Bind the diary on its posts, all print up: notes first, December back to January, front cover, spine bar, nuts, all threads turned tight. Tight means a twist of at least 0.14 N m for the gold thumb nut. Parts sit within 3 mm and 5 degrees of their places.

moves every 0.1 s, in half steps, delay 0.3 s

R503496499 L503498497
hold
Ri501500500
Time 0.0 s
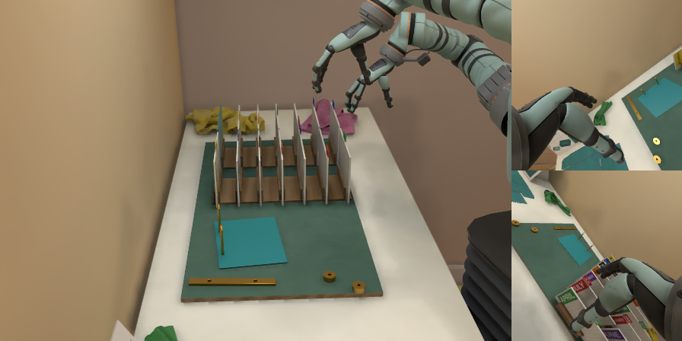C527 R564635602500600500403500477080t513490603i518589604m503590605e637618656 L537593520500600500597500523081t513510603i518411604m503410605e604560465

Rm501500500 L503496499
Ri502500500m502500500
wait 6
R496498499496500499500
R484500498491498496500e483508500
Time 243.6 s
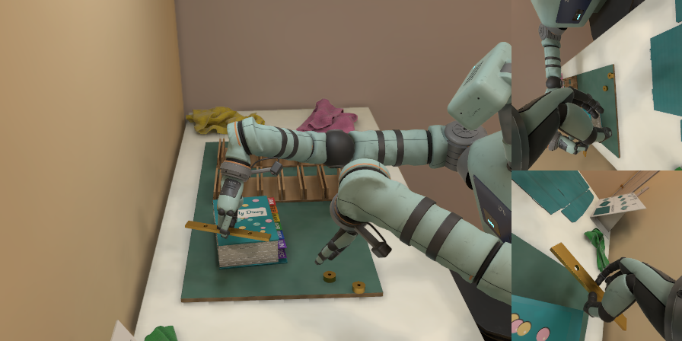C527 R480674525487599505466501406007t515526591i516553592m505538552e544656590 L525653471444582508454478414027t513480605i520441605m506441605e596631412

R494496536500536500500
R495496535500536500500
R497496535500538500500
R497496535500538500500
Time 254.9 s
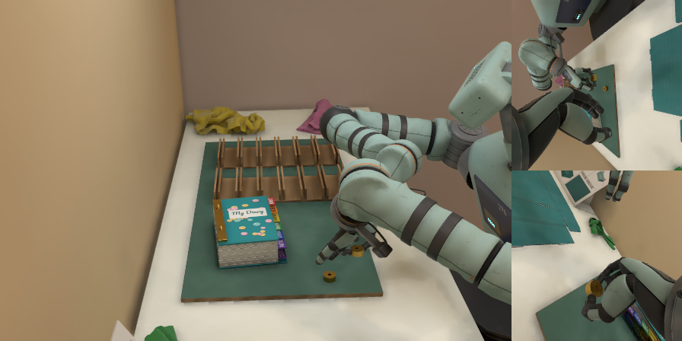C527 R543677511500600500408500460012t514521591i515556592m505537554e545641591 L525653470444582508454478414027t513480605i520441605m506441605e596631412

R413498545t500503499i501494498m500500499
R413496545t500504498i501493497
R413496545t500505498i501492497
R413498545t500506498
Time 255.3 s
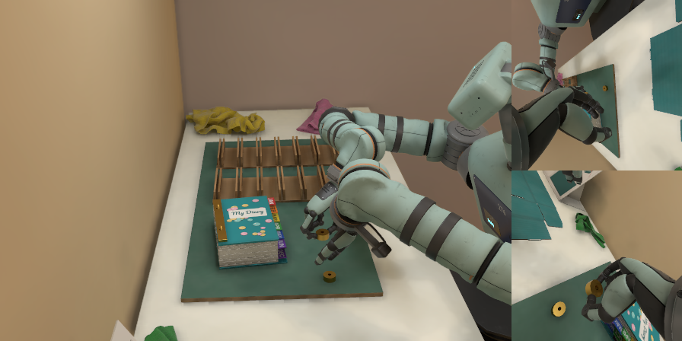C527 R525674519501600500408501460012t514521591i515556592m505537554e545645600 L525653471444583508454478414027t513480605i520441605m506441605e596631412

R414498543i501491496m500500499
R414496543
R414496543
R414496543
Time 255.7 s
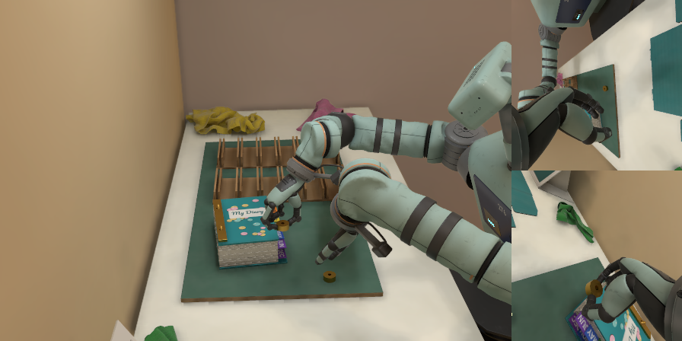C527 R505674528501600501408501460012t514521591i515556592m505537553e546651606 L525653471444582508454478414027t513480605i520441605m506441605e596631412

R416498542
R425500537
R441504528
R467510517
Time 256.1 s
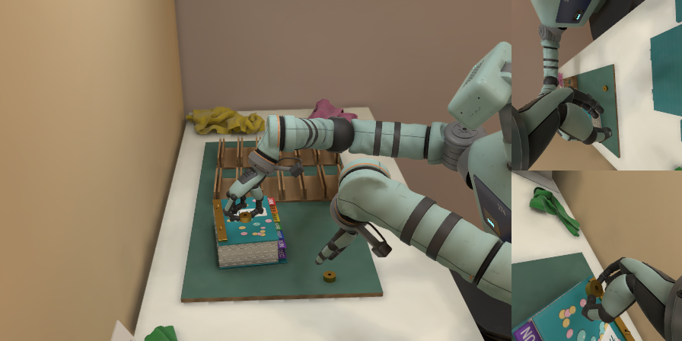C527 R486673538501600500408501460012t514521591i514555592m505537553e546654606 L525653471444582508454478414027t513480605i520441605m506441605e596631412

R490514504
R500508500t500505498i501493497
Rt500503498i501495498
R504498500t500502499i501496499m500500501
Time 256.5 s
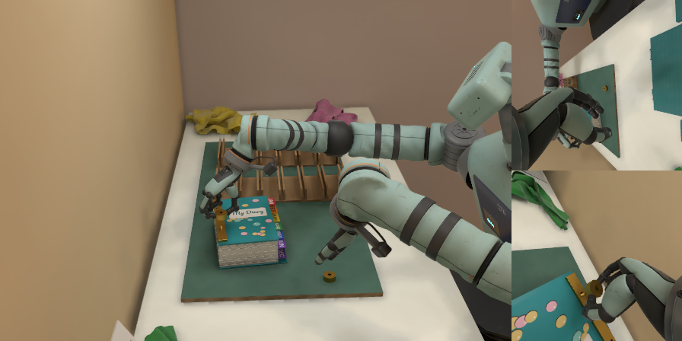C527 R474676543501600500408501460012t514521591i514555592m505537553e545655603 L525653471444582508454478414027t513480605i520441605m506441605e596631412

hold
R504498501i501496498
R503504503m500500501
R503510503
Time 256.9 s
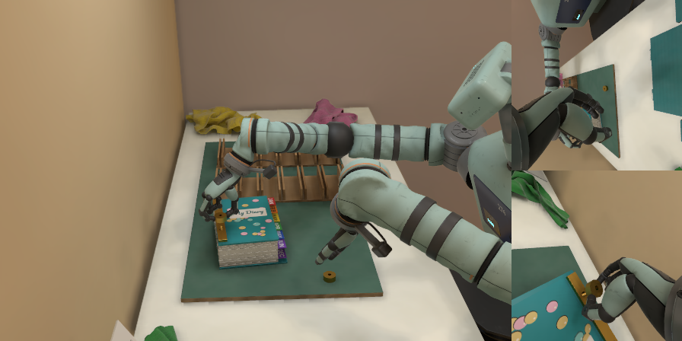C527 R474677543500600500408500460012t514521591i515556592m505537553e545656603 L525653471444582508454478414027t513480605i520441605m506441605e596631412

R503512503
R503510503
R504508501
R504508501
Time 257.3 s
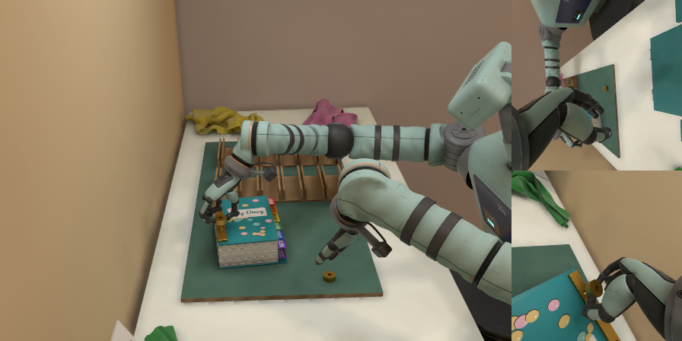C527 R474679543500600500408500460012t514521591i515556592m505537554e545657603 L525653471444582508454478414027t513480605i520441605m506441605e596631412

R504506501
R502504501
hold
R504498500
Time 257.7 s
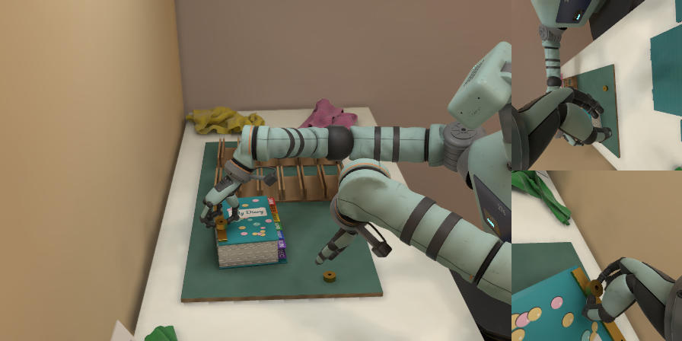C527 R474682543500600501408500460013t514521591i515556592m505537554e545658604 L525653471444582508454478414027t513480605i520441605m506441605e596631412

hold
Ri500494499
Ri500495499
Rt500501500i500498500
Rt500499500i500501500
Rt500498500i500501500
R501496503t500498500i500502500
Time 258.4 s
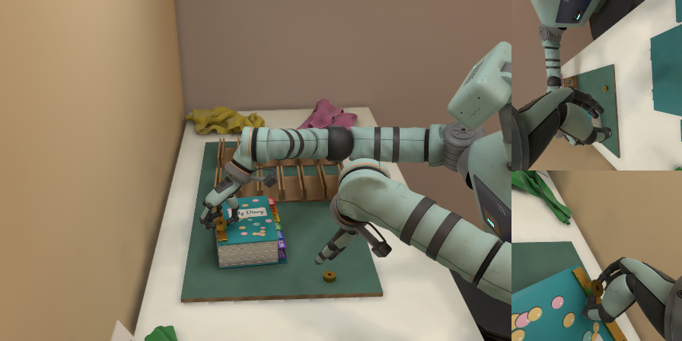C527 R474682543500600500408500460013t514521591i514557592m505537554e545659604 L525653471444582508454478414027t513480605i520441605m506441605e596631412

R501496503t500497500i500502500
Rt500494500i500506499m500500501
R504494501m500499504
R504490501i499504500m500499506
R504474501m500500505
R510460497m500500504
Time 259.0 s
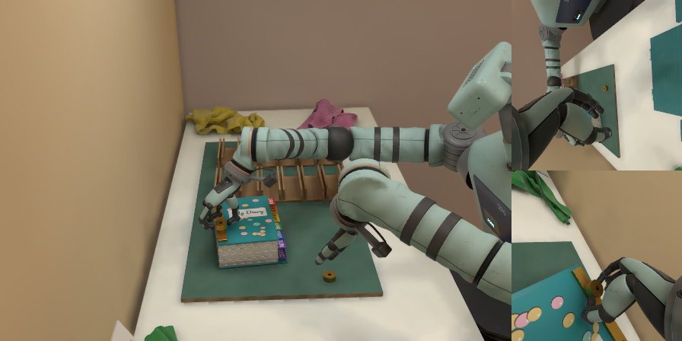C527 R474682543500600500408500460019t514517591i514560592m505537554e545659604 L525653471444582508454478414027t513480605i520441605m506441605e596631412

R541464484
R574476472
R592486464m500500501
R598494460
